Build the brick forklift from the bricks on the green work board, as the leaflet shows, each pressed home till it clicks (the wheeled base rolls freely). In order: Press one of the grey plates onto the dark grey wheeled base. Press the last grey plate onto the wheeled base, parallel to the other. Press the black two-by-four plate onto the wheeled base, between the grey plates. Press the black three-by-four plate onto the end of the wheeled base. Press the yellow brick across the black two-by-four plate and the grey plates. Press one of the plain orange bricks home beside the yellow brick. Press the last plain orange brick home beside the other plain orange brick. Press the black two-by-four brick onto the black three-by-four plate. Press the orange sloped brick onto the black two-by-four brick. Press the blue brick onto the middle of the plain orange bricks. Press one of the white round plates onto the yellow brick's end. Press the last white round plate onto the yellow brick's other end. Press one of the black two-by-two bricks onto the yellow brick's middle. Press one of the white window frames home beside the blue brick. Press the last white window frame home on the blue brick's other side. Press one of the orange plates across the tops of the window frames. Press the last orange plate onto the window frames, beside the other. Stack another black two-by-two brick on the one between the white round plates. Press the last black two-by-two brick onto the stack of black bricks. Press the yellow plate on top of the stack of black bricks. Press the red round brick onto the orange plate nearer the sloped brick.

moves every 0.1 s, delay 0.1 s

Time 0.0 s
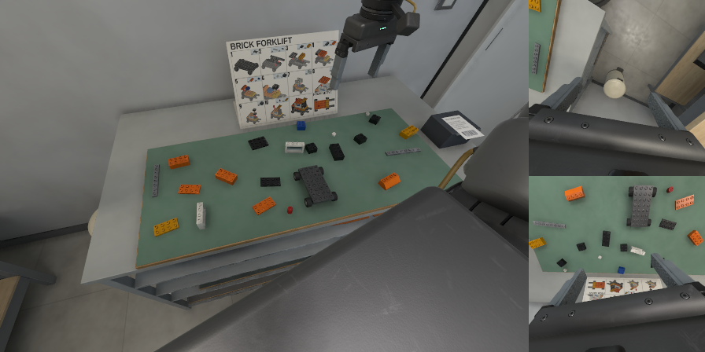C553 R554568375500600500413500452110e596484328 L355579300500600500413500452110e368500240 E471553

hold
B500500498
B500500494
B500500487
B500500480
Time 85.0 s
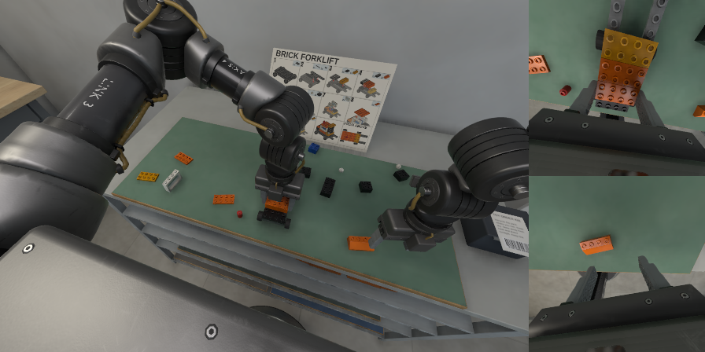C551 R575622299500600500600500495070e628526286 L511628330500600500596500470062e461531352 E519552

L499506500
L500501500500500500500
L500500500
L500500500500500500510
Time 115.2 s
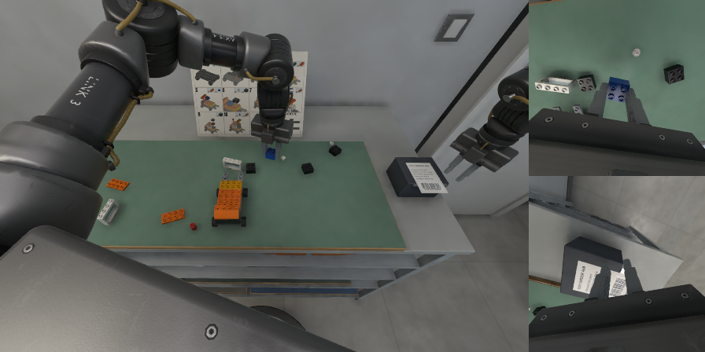C551 R641621351500600500554500416023e621536293 L510621367500600500594500465030e455528351 E519552

L530483446499505500500
L530484446499504500500e527480489
L529486447500504500500e532478486
L527489449500504500500e532483486
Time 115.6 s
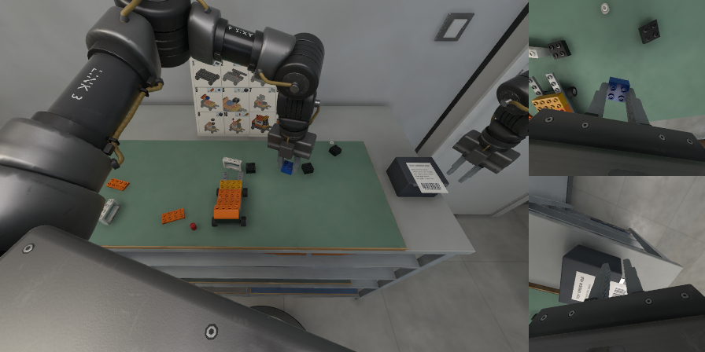C551 R642623351500600500554500416023e620537294 L521615347500600500592500460030e466522347 E519552

L525494453499504500500
L519501465499504500500
L513507478
L506507489500502500500
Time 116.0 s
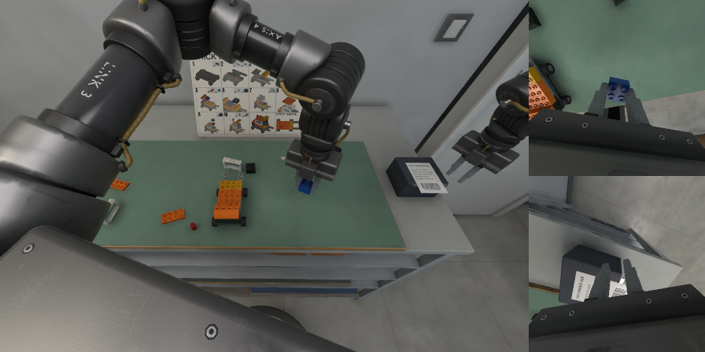C551 R642623351500600500554500416023e620538294 L530613331500600500589500455030e475521344 E519552

hold
hold
hold
hold
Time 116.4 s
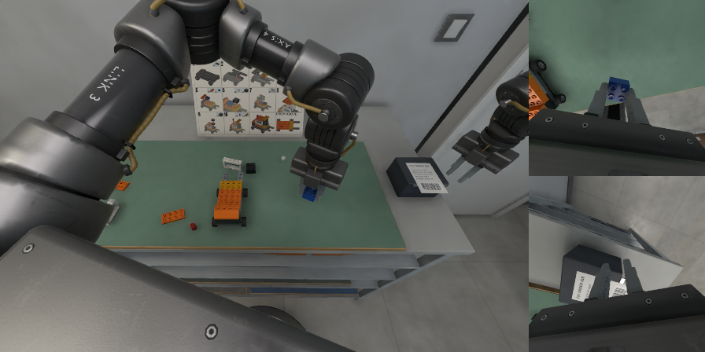C551 R642623351500600500554500416023e620538294 L531614329500600500589500454030e477521344 E519552

B500500508
B500500521
R498500501 L499500501 B500500538
L497500502 B500500552
R496499502 B500500563
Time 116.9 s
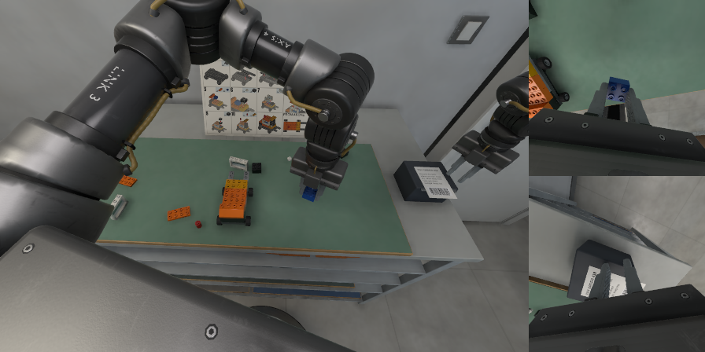C551 R642623351500600500554500416023e618538297 L531615330499600500589501454030e473522344 E519552

L497500501 B500500571
R499499501 B500500575
B500500574
B500500571
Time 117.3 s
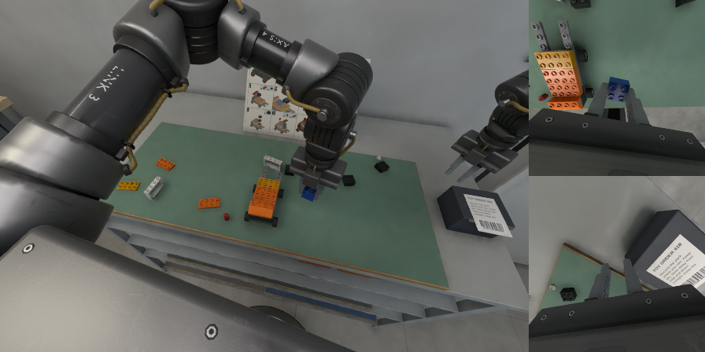C551 R642623351500600500554500416023e618538297 L531615330500600500589500454030e473522343 E519552

L500500499 B500500565
B500500555
B500500541
R501500498 B500500526
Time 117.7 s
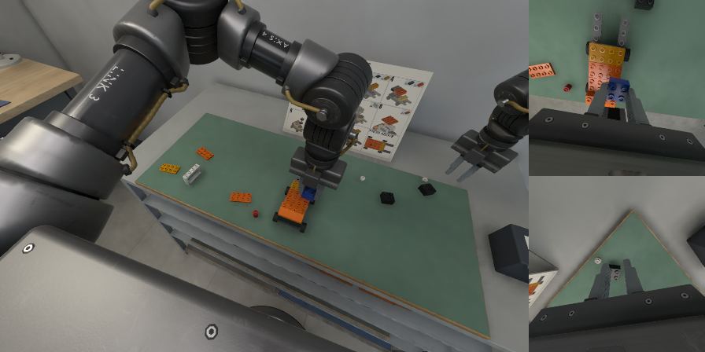C551 R642623351500600499554499416023e619538296 L531615329500600500589500454030e475522343 E519552

R502500497 L502499498
R503500497 L503500498
hold
L501500500
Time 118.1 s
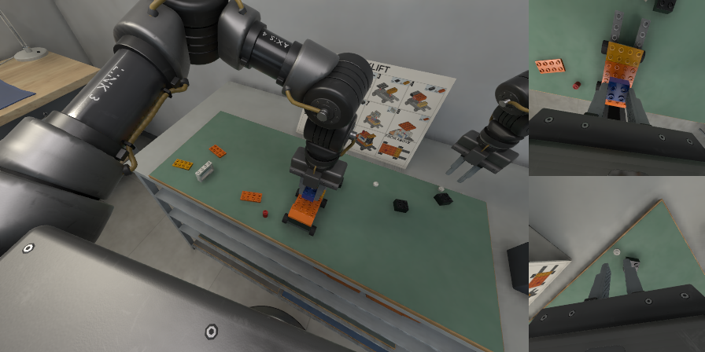C551 R642623351500600500554500416023e620538294 L531615329500600500589500454030e476522344 E519552

hold
hold
hold
hold
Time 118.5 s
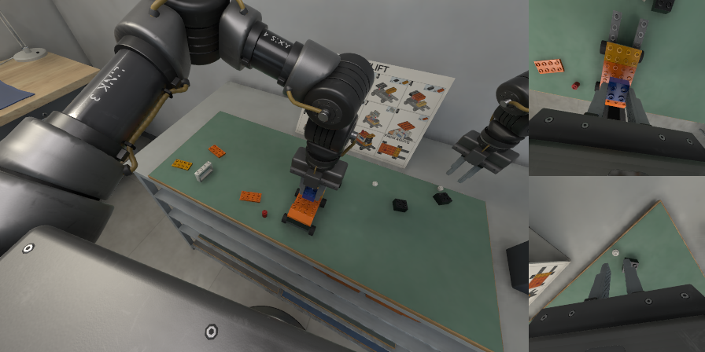C551 R642623351500600500554500416023e621537294 L531615329500600500589500454030e477522344 E519552

R500501500 L500501500
R500507500 L499508500
R499516501e499515503 L499516499
R500526501e498522504 L499519499
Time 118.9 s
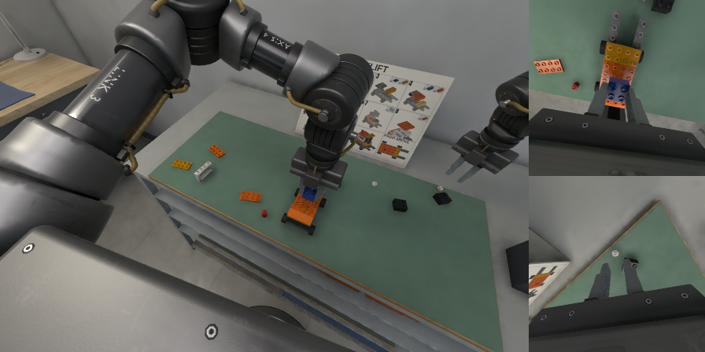C551 R642625351500600500554500416023e620540294 L531617329500600500589500454030e477524344 E519552

R501532501e496526504 L500516500
R501530501 L500512500
R500523501 L500508500
R500511500
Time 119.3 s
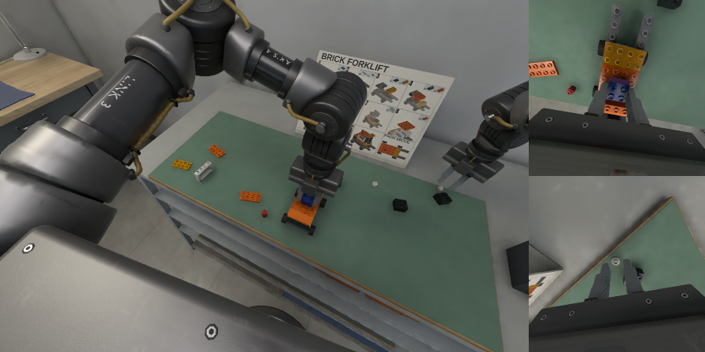C551 R642636351500600500554500416023e618548296 L531622329500600500589500454030e477527345 E519552

R500504500 L499502500
R500500500
hold
hold
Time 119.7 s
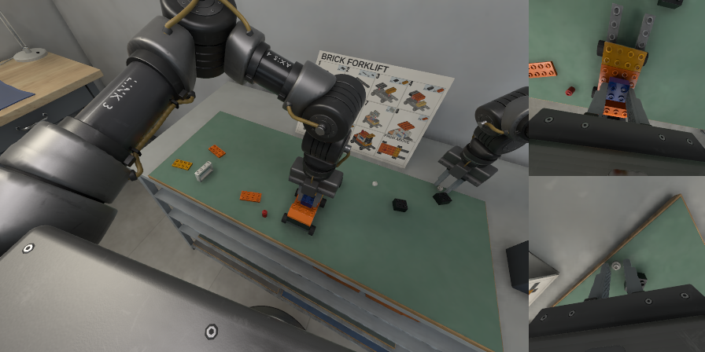C551 R642638352500600500554500416023e618549296 L531623329500600500589500454030e478527345 E519552

L499499500
L499497500
hold
L499498500
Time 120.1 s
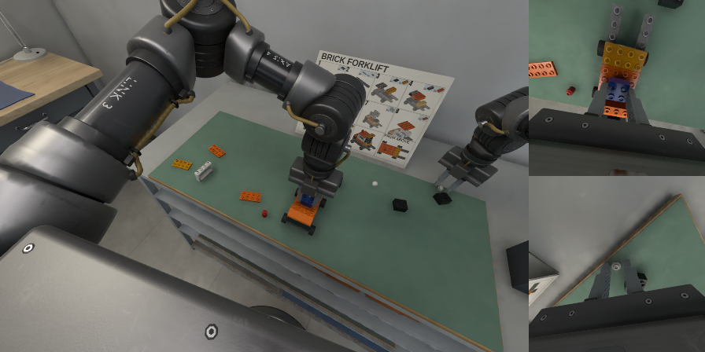C551 R642638352500600500554500416023e618549296 L531622329500600500589500454030e478527345 E519552

L499501500
L499504500
hold
hold
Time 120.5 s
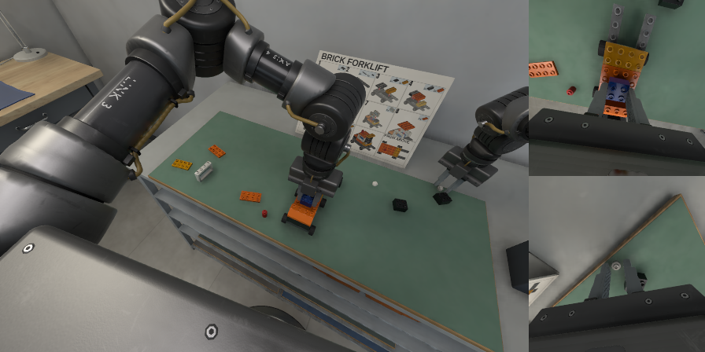C551 R642637352500600500554500416023e619549296 L530622329500600500589500454030e477527345 E519552

hold
hold
L500499500
L500497500
hold
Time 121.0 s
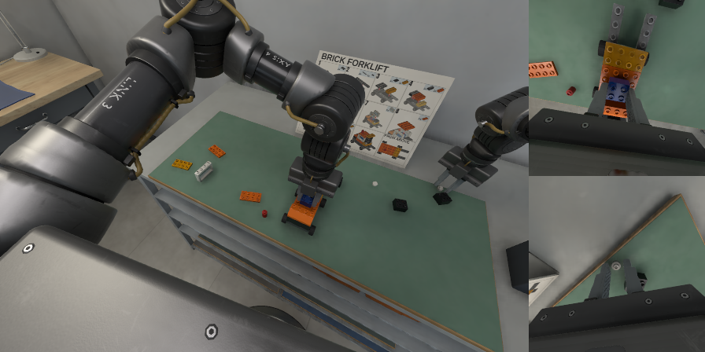C551 R642638352500600500554500416023e618549296 L530622329500600500589500454030e477527345 E519552

L500498499
L500502499
L500504499
L500504500
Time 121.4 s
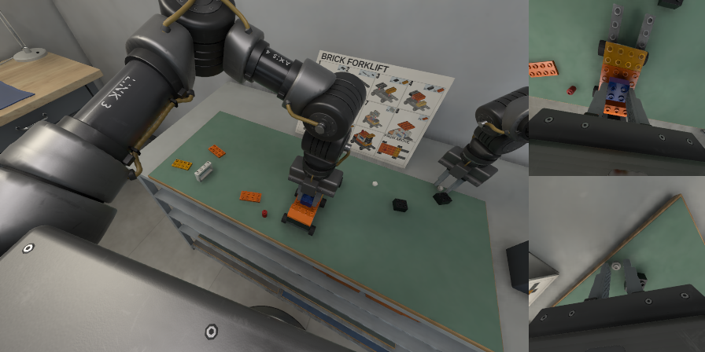C551 R642637352500600500554500416023e619549296 L531622329500600500589500454030e478527345 E519552

hold
L500501500
hold
hold
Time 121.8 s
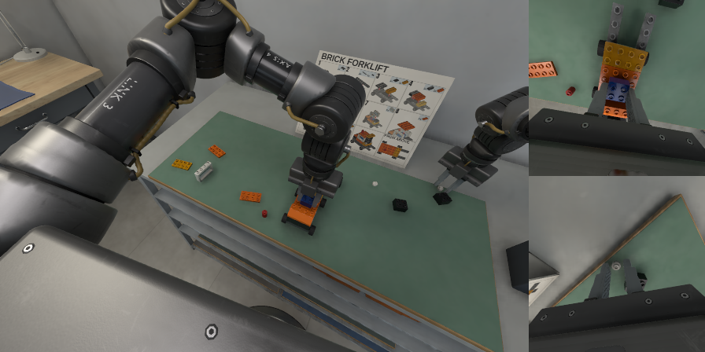C551 R642637352500600500554500416023e619549296 L531623329500600500589500454030e478528345 E519552

hold
hold
L500503500
L500505500
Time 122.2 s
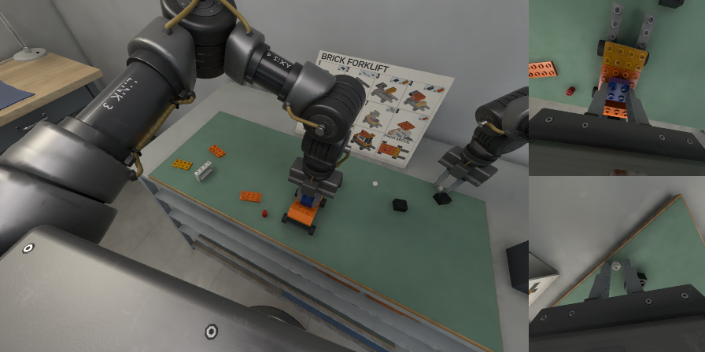C551 R642638352500600500554500416023e619549296 L531623329500600500589500454030e478528345 E519552

L500508500499500500500
L500509499
L500508500
hold
